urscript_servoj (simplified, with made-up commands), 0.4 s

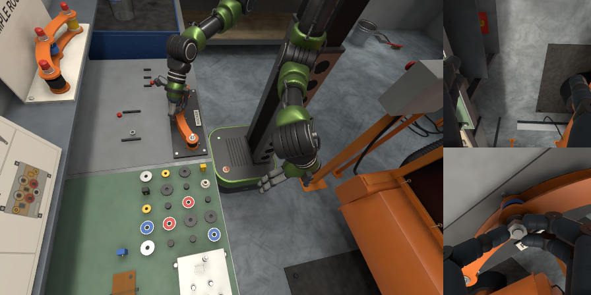R joints -44 15 73 13 -53 159, 444 161 71, -4 -5 -100, -49 -87 7, 11, tips 0 -16 128, 12 14 130, -12 11 130. L joints 64 -8 109 -40 -108 -77, 161 541 130, 3 8 -100, -100 7 -2, 126, tips 0 75 145, 12 -74 147, -12 -74 147. Torso joints 825. Base. Camera 466 720 702, -21 -50 -84, -97 20 12
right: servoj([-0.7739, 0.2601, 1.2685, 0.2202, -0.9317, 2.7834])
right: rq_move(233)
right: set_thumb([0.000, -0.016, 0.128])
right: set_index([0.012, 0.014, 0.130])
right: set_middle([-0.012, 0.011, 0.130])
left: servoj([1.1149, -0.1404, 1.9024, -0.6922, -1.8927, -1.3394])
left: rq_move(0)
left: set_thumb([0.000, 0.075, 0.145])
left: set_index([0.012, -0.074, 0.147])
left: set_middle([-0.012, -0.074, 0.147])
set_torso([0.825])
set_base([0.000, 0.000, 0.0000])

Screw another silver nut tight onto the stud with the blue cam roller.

right: servoj([-0.7361, 0.2862, 1.2267, 0.4682, -1.0500, 2.2927])
right: rq_move(218)
right: set_thumb([0.000, -0.019, 0.129])
right: set_index([0.012, 0.019, 0.130])
right: set_middle([-0.012, 0.015, 0.130])
left: servoj([1.1150, -0.1410, 1.9033, -0.6921, -1.8928, -1.3397])
set_base([0.000, 0.000, -0.0001])
